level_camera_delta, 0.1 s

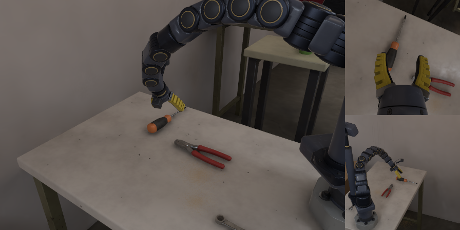R -20 436 814, 23 80 55, 93 -2 -36, 59. Camera 526, -1 50 87, 100 1 0

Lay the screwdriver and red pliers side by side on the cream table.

R490505513493515504499
